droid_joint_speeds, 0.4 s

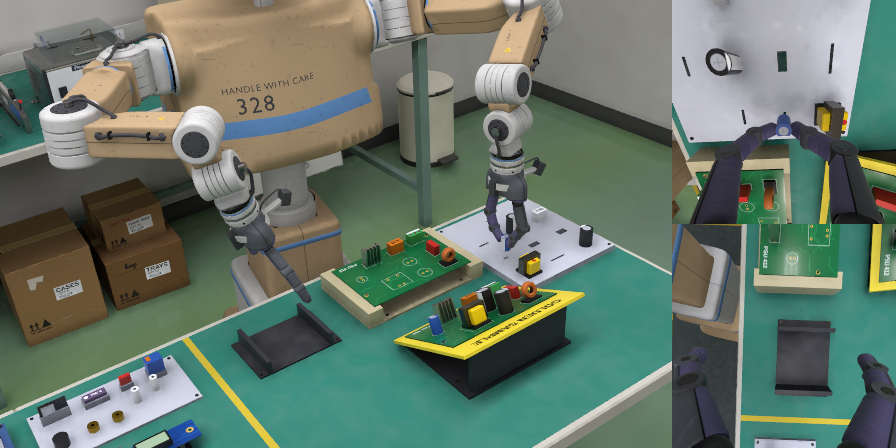R joints 95 30 -93 97 -72 14 148, 393 -138 112, -8 33 -94, 98 19 -2, 126, tips 0 -91 135, 0 90 136. L joints 107 36 -124 99 -64 9 -19, 407 302 58, 0 0 -100, 98 18 0, 12, tips 0 14 145, 0 -14 146. Torso joints 480. Base. Camera 1539 -429 898, -81 28 -51, 38 92 -8

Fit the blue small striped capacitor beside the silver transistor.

[0.00, 0.00, 0.00, 0.00, 0.00, 0.00, 0.00, 0.00, 0.000, 0.000, 0.000, 0.000, 0.000, 0.000, 0.22, -0.23, 0.16, 0.14, -0.15, 0.21, -0.25, 1.00, 0.000, -0.004, -0.003, 0.000, 0.003, -0.002, 0.000, 0.000, 0.000, 0.000]
